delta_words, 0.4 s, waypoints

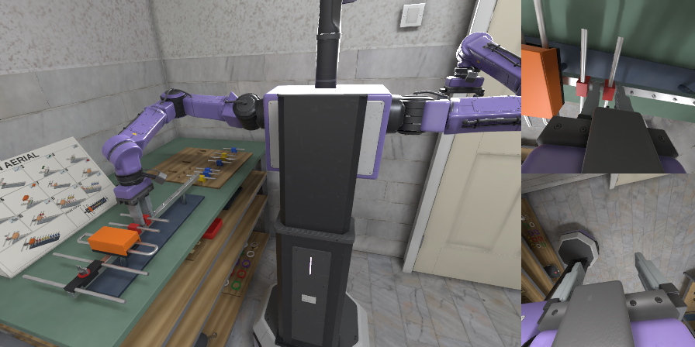R 685 249 896, 0 100 0, 96 0 -28, 94. L -375 436 608, 0 100 0, 27 0 96, 30. Base. Camera 1315, -2 45 89, 100 5 0

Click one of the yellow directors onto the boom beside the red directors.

R right 0 L left 1 up 18 away 2 B500500500
